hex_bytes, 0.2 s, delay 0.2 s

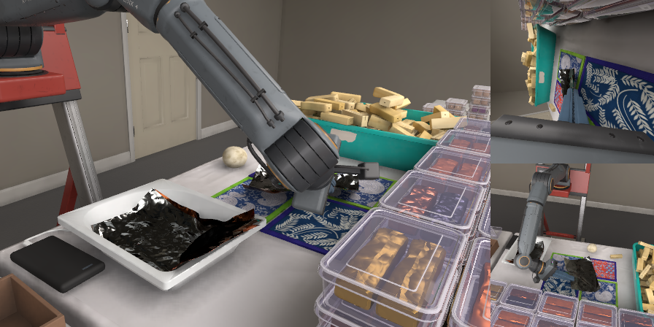R 177 295 701, 35 49 80, -23 87 -43, 2. Camera 352, 1 34 94, 100 -4 0

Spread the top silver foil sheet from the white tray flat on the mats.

8108678476897FA80CF75
